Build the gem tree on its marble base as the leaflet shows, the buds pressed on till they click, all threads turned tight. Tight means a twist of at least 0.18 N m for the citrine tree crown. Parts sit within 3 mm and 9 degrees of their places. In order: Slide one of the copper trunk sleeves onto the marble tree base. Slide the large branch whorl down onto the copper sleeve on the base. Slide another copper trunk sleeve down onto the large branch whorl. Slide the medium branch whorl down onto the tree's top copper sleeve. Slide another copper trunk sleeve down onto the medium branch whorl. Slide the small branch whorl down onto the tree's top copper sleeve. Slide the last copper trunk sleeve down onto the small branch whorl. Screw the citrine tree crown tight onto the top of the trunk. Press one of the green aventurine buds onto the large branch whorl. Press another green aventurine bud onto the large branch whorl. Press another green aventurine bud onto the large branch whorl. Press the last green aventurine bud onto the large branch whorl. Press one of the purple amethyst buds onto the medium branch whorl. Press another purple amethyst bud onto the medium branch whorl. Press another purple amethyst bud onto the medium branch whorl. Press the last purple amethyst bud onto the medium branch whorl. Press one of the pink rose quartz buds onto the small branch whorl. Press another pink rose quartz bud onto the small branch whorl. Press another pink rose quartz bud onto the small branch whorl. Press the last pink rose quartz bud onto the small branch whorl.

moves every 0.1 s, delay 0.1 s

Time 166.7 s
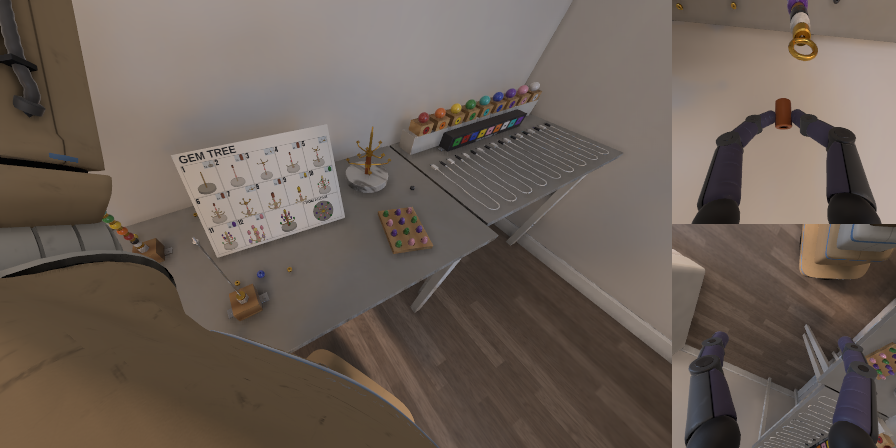C551 R621569245500600500415500553126t500426646i500574647e612486191 L362555354463576554418500443014t500515646i500484646e438486319 E532550

L542503534499505500500
L541508537500506500500
L540509538501506499500
L540509538501505499500
L540509538500505500500
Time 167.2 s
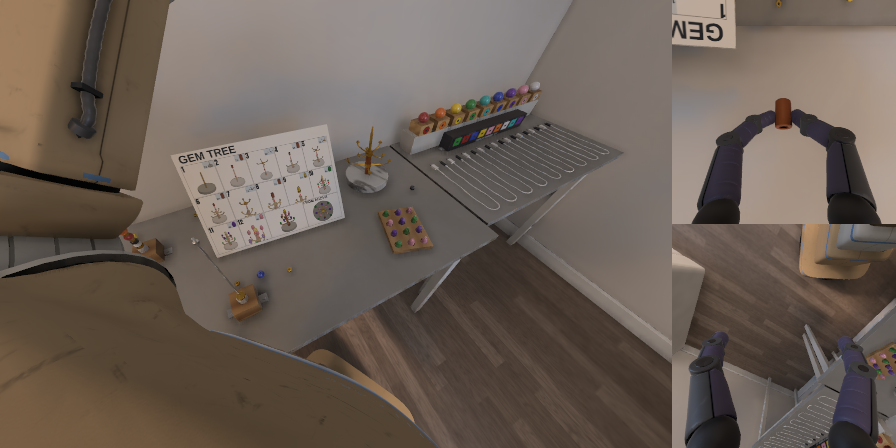C551 R621569245500600500415500553126t500426646i500574647e612486191 L385560374469576556413500451014t500515646i500484646e457494323 E532550

L540508537500506500500
L540507538500507500500
L540506538501509499500
L535503533501509499500
L530501529501509500500
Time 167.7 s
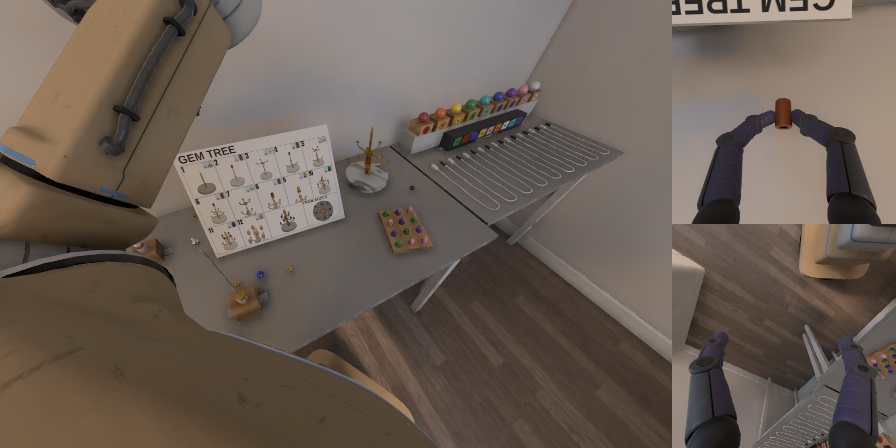C551 R621569245500600500415500553126t500426646i500574647e612486191 L408564396478577560406500465014t500515646i500484646e467502324 E532550

L520499519501507500500
L513498511500505500500
L506498505500503500500
hold
hold
